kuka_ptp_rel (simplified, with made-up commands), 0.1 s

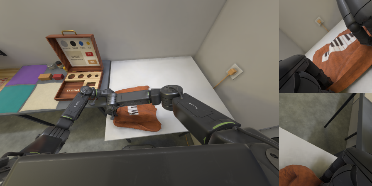R joints 60 -4 -100 77 -123 60 -168, 364 157 797, -8 -33 -94, 22 92 -33, 1, tips 11 29 106, 14 42 105, 4 42 107, -11 40 103, -24 40 91. L joints 22 31 -25 70 -85 65 96, 508 178 797, 10 -35 -93, -23 90 -36, 2, tips 13 -29 105, 20 -42 106, 3 -43 106, -11 -39 102, -23 -40 92. Torso joints 771. Base. Head -3 56. Camera 124 -2 1429, 55 -3 -83, -5 -100 0

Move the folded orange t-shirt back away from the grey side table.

R: PTP_REL {A1 -0.03, A2 0.75, A3 0.79, A4 1.88, A5 -0.99, A6 0.14, A7 0.22}
R: GRIP(0.0)
L: PTP_REL {A1 0.08, A2 0.95, A3 -0.48, A4 2.09, A5 -1.16, A6 -0.15, A7 2.27}
L: GRIP(0.0)
